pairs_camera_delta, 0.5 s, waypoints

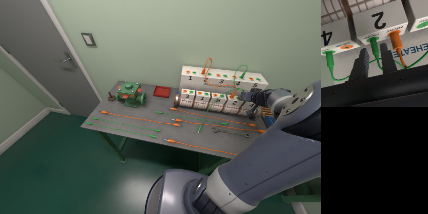R 490 -60 636, 15 -13 98, -98 -16 13, 23. Base. Head 12 48. Camera 1453, 0 -67 -74

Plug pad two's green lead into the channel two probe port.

position x=-109 y=+86 z=-97 rotation rx=-32.5 ry=-3.5 rz=+8.5 grip=+3 | base forward=+0 left=+0 turn_left=+0.0
